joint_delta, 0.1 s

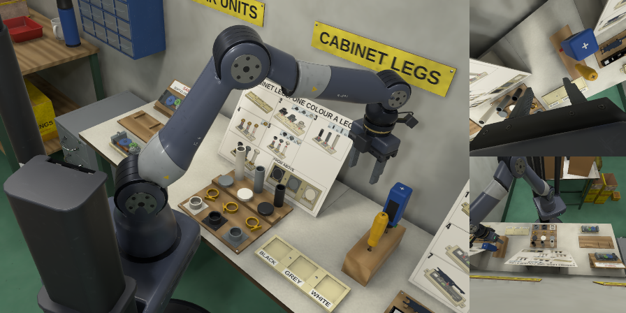R joints 60 40 60 0 80 -20, 325 -467 244, -1 1 -100, -64 -77 0, 62. Torso joints 502. Base. Camera -510 -396 877, 75 24 -62, 33 -94 4

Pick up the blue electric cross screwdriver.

R524569376500555393500 B500500500
